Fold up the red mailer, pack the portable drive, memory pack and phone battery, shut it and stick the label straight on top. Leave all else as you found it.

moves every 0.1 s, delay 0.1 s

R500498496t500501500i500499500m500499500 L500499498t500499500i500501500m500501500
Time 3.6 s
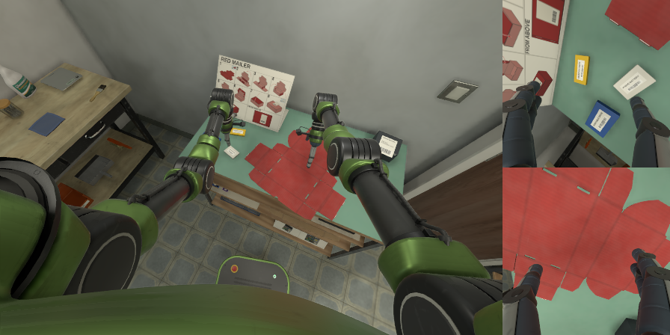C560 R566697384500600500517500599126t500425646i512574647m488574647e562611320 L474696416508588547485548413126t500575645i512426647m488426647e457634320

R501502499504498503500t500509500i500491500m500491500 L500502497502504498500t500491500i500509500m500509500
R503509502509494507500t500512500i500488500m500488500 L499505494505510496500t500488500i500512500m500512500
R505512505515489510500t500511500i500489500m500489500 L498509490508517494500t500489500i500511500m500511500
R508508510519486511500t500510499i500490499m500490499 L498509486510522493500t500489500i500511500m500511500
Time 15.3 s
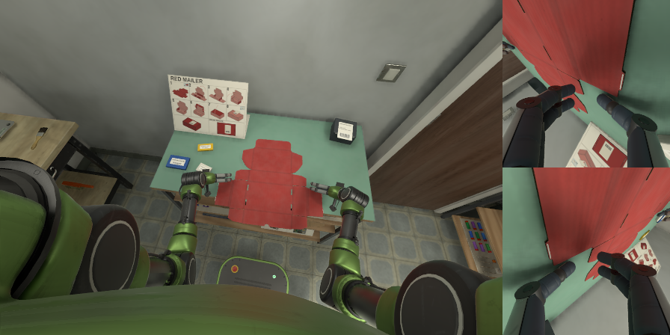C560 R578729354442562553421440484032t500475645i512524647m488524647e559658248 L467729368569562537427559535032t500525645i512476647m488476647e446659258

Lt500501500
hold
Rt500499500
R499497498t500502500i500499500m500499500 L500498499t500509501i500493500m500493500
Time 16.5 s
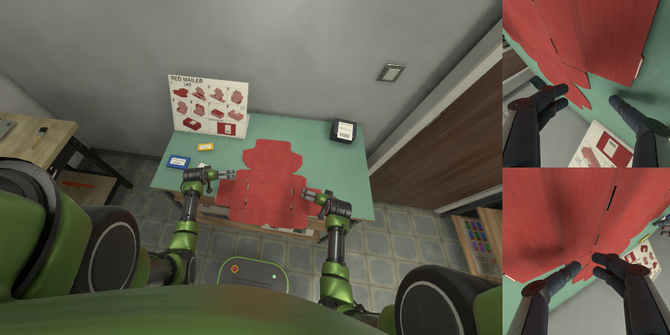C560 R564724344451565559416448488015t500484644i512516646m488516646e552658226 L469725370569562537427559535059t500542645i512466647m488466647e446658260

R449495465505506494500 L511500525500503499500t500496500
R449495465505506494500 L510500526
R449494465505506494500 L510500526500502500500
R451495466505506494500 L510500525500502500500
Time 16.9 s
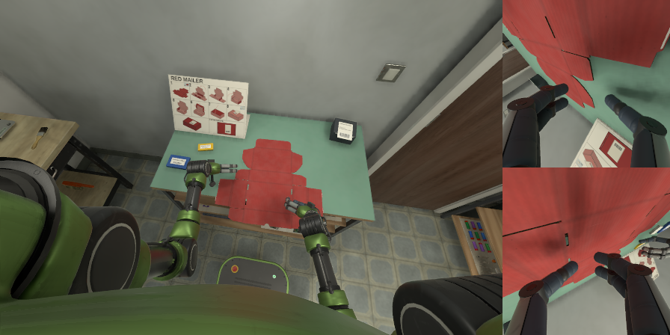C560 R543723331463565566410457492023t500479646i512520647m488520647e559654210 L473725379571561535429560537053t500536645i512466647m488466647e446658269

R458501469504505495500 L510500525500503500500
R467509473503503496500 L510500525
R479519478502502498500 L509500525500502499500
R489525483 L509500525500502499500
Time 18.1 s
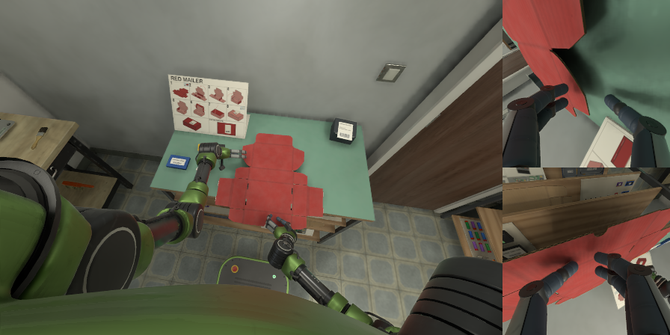C560 R525733315473563573407465497023t500480645i512520647m488520647e575653216 L486725398574560531433561541053t500536645i512466647m488466647e449652293

L537499495
R500498499 L532499496
R500494499 L520499497
R500487502
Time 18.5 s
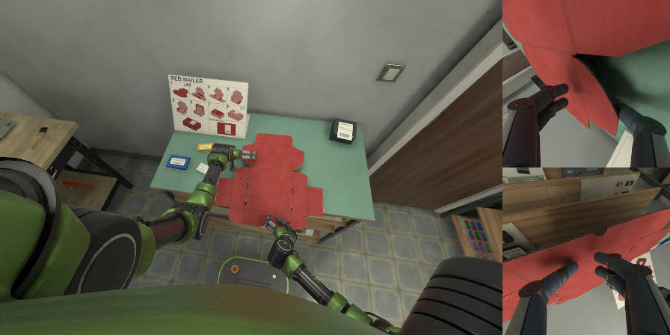C560 R525733315473563573407465497023t500479645i512520647m488520647e575653216 L498725397573560531432561541053t500536645i512466647m488466647e453652292

R500479508
R502477519
R504481535
R506489549 L500500499
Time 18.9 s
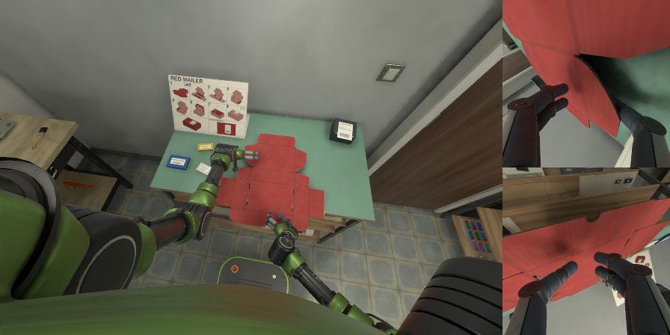C560 R526727318473564572407465497024t500479645i512520647m488520647e574653215 L500725396574560531433561541053t500536645i512466647m488466647e454652293

R506497557
R506504552
R504510535
R503515517 Lt500499500
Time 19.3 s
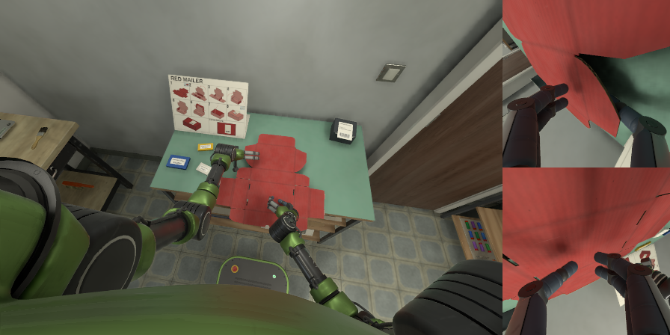C560 R528725334473563572407464497024t500479645i512520647m488520647e563657222 L501726396574560531433562541053t500536645i512466647m488466647e454652293

R501519505
R501517502 L499497499501501498500
R500512500 L498493504502503492500
L496485506505506488500
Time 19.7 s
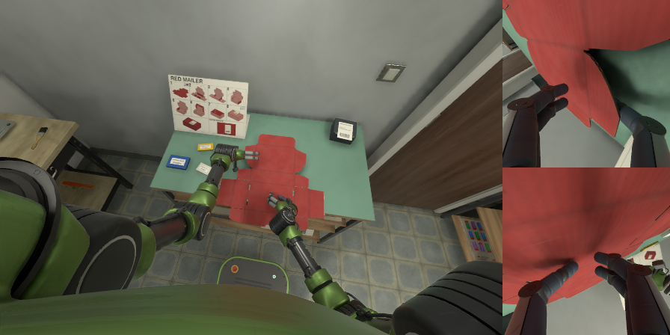C560 R529731342473563573407465497022t500480645i512520647m488520647e560658227 L501726396574560531433562541053t500536645i512466647m488466647e454652292

Rt500497502 L495475501508509490500
Rt500496502 L494467492511511495500
Rt500494503 L495461482513512501500
L496460477514513505500
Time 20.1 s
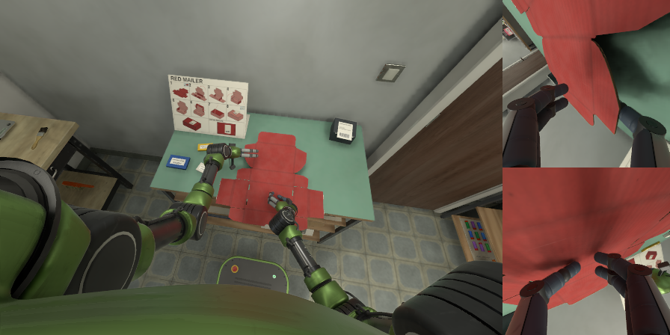C560 R529731342474563573406465497019t500484644i512520647m488520647e560658228 L499718396583549527445565552053t500536646i512466647m488466647e451653291

Rt500492504 L497464474513514509500
Rt500491503 L497470473511514511500
Rt500490503 L497475473509513513500t500498500
L497477471509513514500
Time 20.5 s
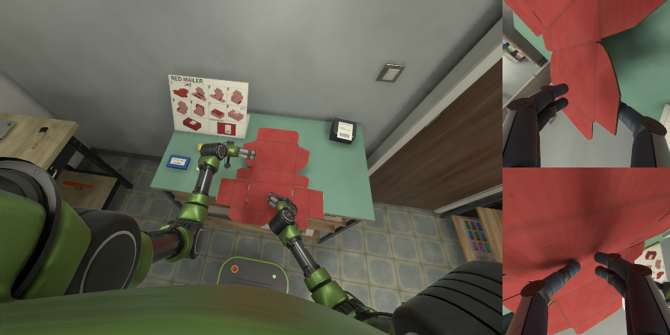C560 R529731342474563573406465496020t500483645i512520647m488520647e560658228 L498706388582552522449551570053t500536646i512466647m488466647e449656279

Rt500489503 L497478468508514514500
Rt500488503 L496480464508514514500t500497500
L495483459507514515500
Rt500487504 L495486455506513515500
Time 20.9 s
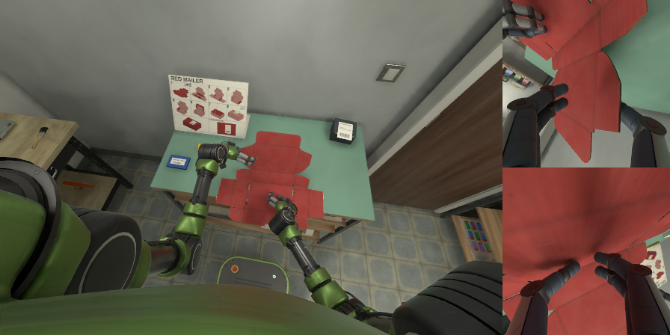C560 R529731342474563573406465496020t500482645i512520647m488520647e560658228 L496698377575564515455534582054t500537646i512466647m488466647e448658270

L494489452506513515500
Rt500486504 L494494451505512515500t500497499
R501507499 L494501451505511514500
Rt500486503 L495506451504509513500t500497499
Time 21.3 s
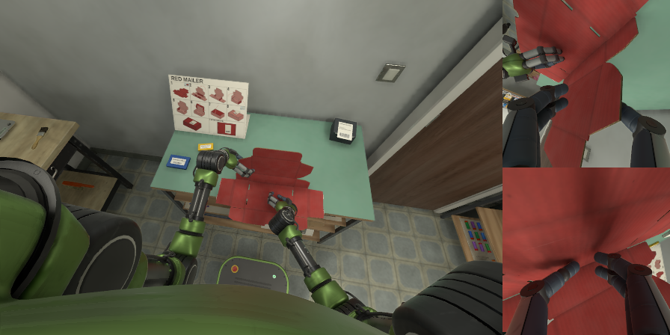C560 R529731342474563573406465496021t500482645i512520647m488520647e560658228 L494694361564576509463519591053t500536646i512466647m488466647e446659256

Rt500485503 L494511451504509512500
L495513454503508511500
Rt500484503 L495516460502507510500
L497517467501505509500
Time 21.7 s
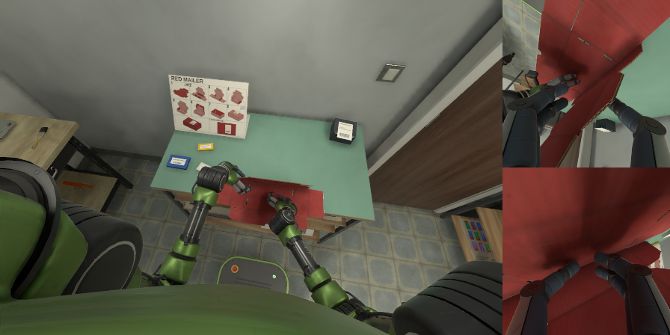C560 R529731343474563573406465496021t500481645i512520647m488520647e560658229 L492698344552585507471509595052t500535645i512466647m488466647e441657242

Rt500484503 L497519471500505508500
Rt500484503 L498517476500504507500
Rt500483504 L498511485
L501501501500500500500
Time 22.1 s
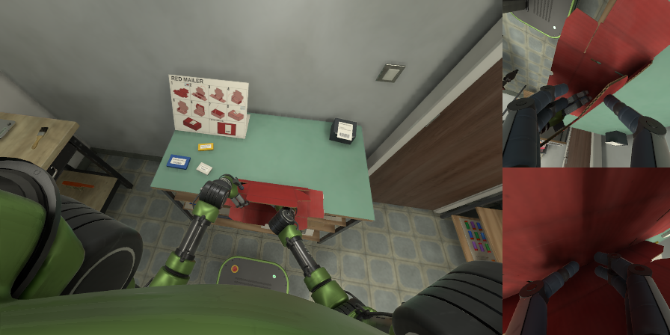C560 R529731343474563573406465496022t500481645i512520647m488520647e561658229 L490703334544590506476506597052t500535645i512466647m488466647e435655234

L503488522499496494500
Rt500482504 L506479540498493489500t500499501
L507475552497491487500
R503508500496500500500t500483503 L508478556496491486500
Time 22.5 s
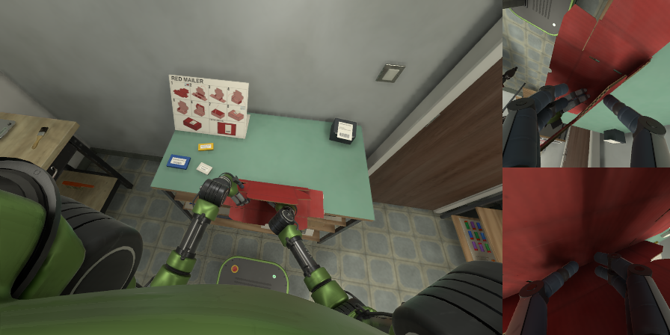C560 R529730343473562573406465496023t500480645i512520647m488520647e561658229 L491701338547588507474507596051t500534645i512466647m488466647e438656237

R503508501490499501500t500482503 L508485559496490485500
R503507503484497501500 L508493559495489484500
R503507503481496502500 L507499557495488484500t500501500
R503508503480496502500 L506504553494487485500
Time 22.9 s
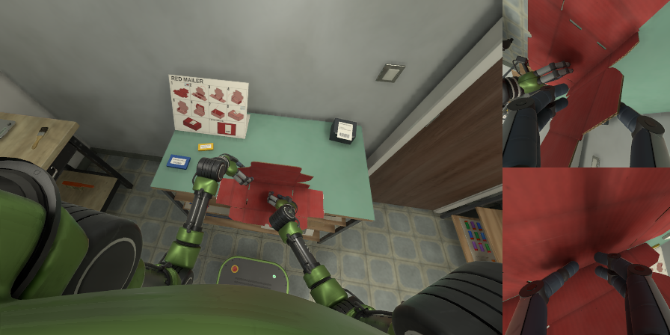C560 R529730343473566570407464497022t500480645i512520647m488520647e559658230 L493695355560580508466516593052t500534646i512466647m488466647e445658254

R502508503480496502500t500480504 L505510547494487485500
R502509503480496502500 L504514542493486486500
R502509503480496502500t500479504 L503517539493486486500
R502509503480496502500 L498516537494487487500
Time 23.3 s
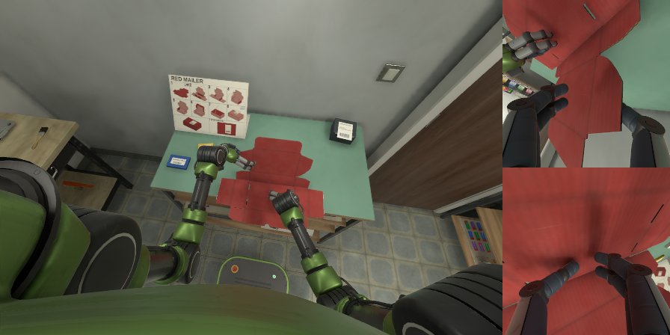C560 R529730344468581549407463502022t500481645i512520647m488520647e556659238 L496697375574566513456532584052t500535646i512466647m488466647e448658268

R502510503480496502500t500478504 L486515533494489488500
R502510502482497502500 L471513528495491491500
Rt500477504 L457512523496493493500
Rt500476505 L455509517497494495500
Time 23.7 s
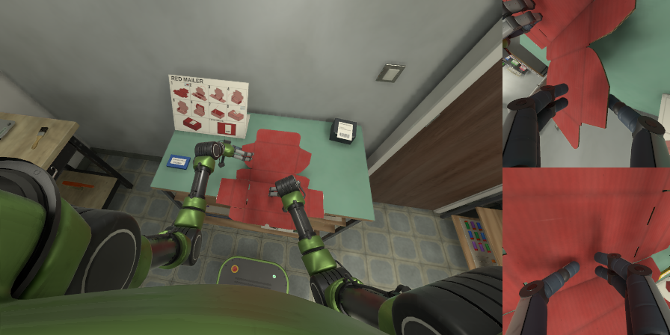C560 R529730345465589528408462507021t500482644i512520647m488520647e553658249 L492703387581556520451546574052t500535646i512466647m488466647e448657277

Rt500475505 L469505510
R501510497499499501500
R501510497t500474505 L499500500
hold
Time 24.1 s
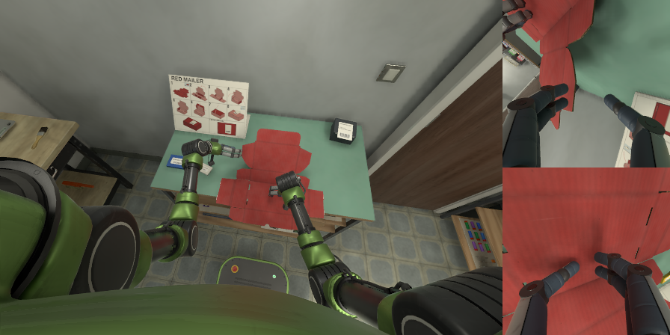C560 R530730346465590524408462508021t500481645i512520647m488520647e553658251 L480705391582552522449550570052t500535646i512466647m488466647e446656281

Rt500473505
hold
hold
Rt500472504 L502500501
L503501502
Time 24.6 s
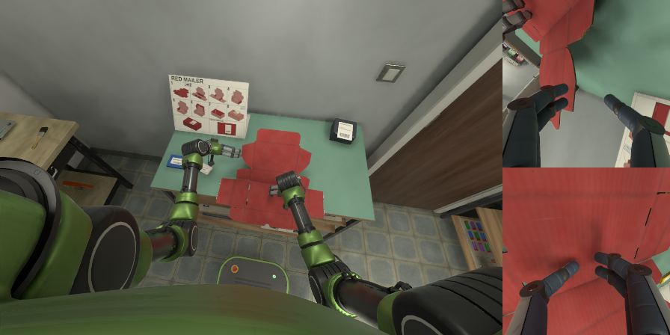C560 R529730346464590523408461507022t500481645i512520647m488520647e553658252 L480705391582552522449550570052t500535646i512466647m488466647e446656281

Rt500472504
hold
Rt500471504
hold
Lt500498500i500501500m500501500
Rt500470504 L502507496496501502500t500496499i500503499m500503499
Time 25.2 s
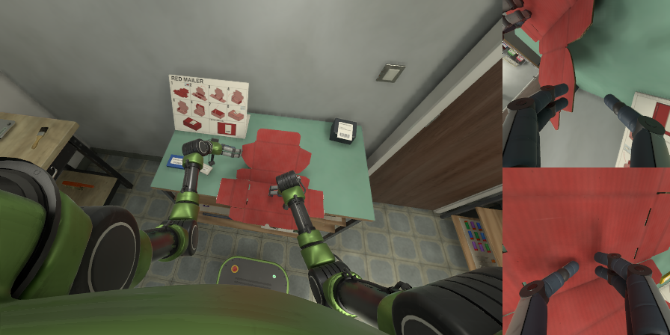C560 R529730346464590523408461507022t500481645i512520647m488520647e553658252 L481705392582552522449550570052t500535646i512466647m488466647e446656282

L503519489489503506500t500489497i500509498m500509498
L504530484483505509500t500495499i500504500m500504500
Rt500470503 L504535482481506511500t500489498i500508499m500508499
L504536481481506510500t500505501i500497501m500497501
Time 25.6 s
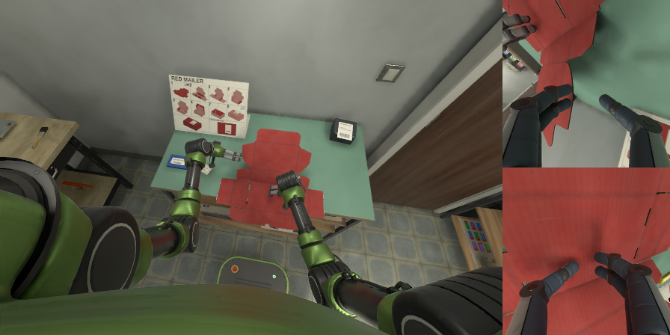C560 R529730346464590524408461507022t500480645i512520647m488520647e553658252 L481712388579560512448556565039t500528644i512472646m488472646e447655284

Rt500469503 L506534480482506510500
L512527479486504508500
L520518478491503506500
L521507476
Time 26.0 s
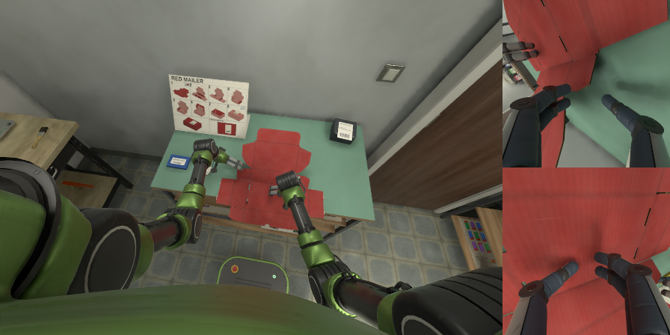C560 R529730346464590523408461507023t500480645i512520647m488520647e553658251 L484724380572569494445562556045t500532645i512469647m488469647e448653290

L516496474
L509488471500499501500
L507481470500497502500
Rt500469503 L510480469501494503500
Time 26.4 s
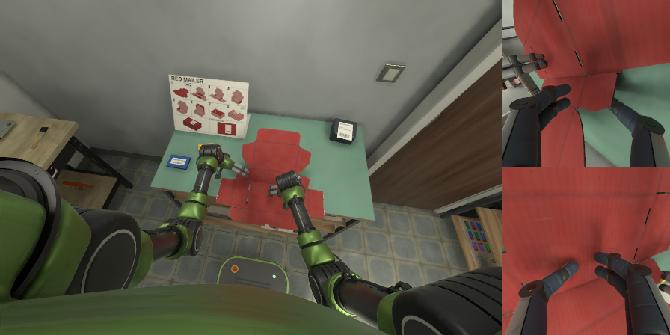C560 R529730346464590523408461507023t500480645i512520647m488520647e553658252 L488722370570571493444562555047t500533645i512469647m488469647e449656282

L517481470502491504500t500499500
L526485473503488505500
L533490479504486506500t500498500
L538496485504485506500t500497500
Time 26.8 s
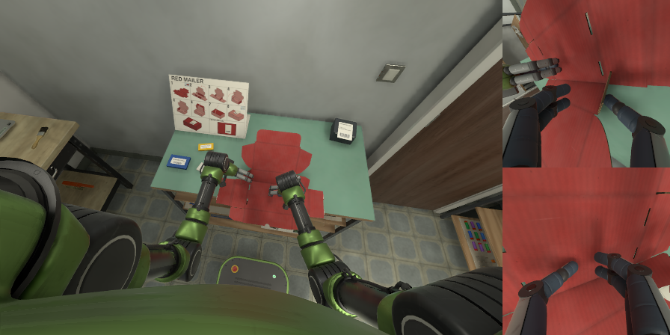C560 R529730346464590524408461507023t500479645i512520647m488520647e553658252 L494716360567575503434557550048t500534645i512469647m488469647e449658268

L541501493505485505500
L541507501505485504500
L539512508505486503500
L533516514504489502500
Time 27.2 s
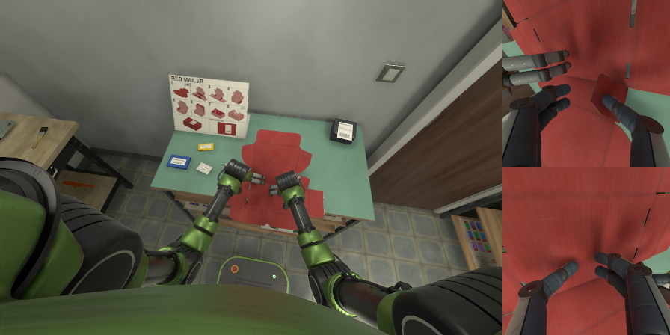C560 R529730346464590524408461507023t500479645i512520647m488520647e553658252 L508717358559578519422549540046t500532645i512469647m488469647e449658264

L527518517
L517514514
L507506506500499500500
L495496496
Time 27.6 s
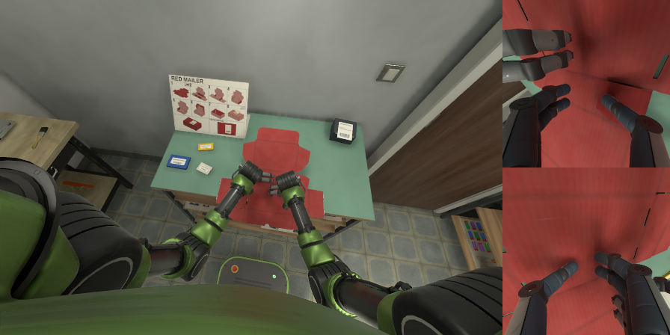C560 R529730346464590524408461507023t500480645i512520647m488520647e553658252 L516722363557578526419547535045t500531645i512469647m488469647e453658270

L484487488
L474484485
L468485487t500501501
L462490485500501499500t500510500i500491500m500491500
